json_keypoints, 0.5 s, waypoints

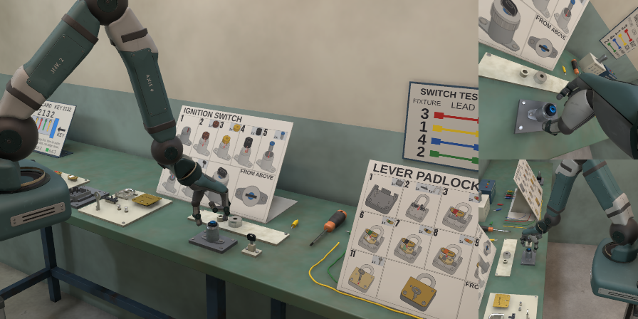R 485 -144 73, 0 0 -100, 94 -35 0, 36, tips 15 12 124, 15 82 126, 6 44 74. Camera -310 -1100 650, 65 69 -32, 73 -68 -1
{"arm": {"points": [484.5, -144.1, 192.6, 458.3, -134.3, 72.6, 510.8, -154.1, 72.6], "thumb": [14.9, 11.6, 124.2], "index": [15.1, 81.9, 125.5], "middle": [6.5, 43.6, 73.9]}}

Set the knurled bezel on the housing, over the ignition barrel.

{"arm": {"points": [529.4, -131.7, 210.1, 502.6, -123.3, 90.1, 556.2, -140.2, 90.1], "thumb": [14.9, 11.6, 124.3], "index": [15.2, 82.2, 125.5], "middle": [6.4, 43.6, 73.9]}}
